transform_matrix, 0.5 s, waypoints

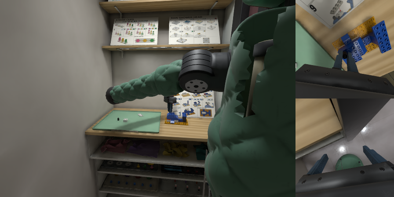R 423 -61 24, 34 0 -94, 0 -100 0, 110. L 704 450 92, 0 -3 -100, -59 -81 2, 14. Base. Camera -505 241 472, 92 31 -22, 32 -95 0
right matrix: 0.940 -0.001 0.341 0.423 0.000 -1.000 -0.002 -0.061 0.341 0.002 -0.940 0.024; gripper: 0.110
left matrix: 0.806 -0.592 0.003 0.704 -0.592 -0.806 -0.030 0.450 0.020 0.023 -1.000 0.092; gripper: 0.014
base: 0.000 0.000 0.000

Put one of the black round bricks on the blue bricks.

right matrix: 0.943 -0.002 0.333 0.423 -0.002 -1.000 0.001 -0.061 0.333 -0.002 -0.943 0.025
left matrix: 0.806 -0.592 0.002 0.704 -0.592 -0.806 -0.031 0.451 0.020 0.024 -1.000 0.094; gripper: 0.029
base: 0.000 -0.001 0.000
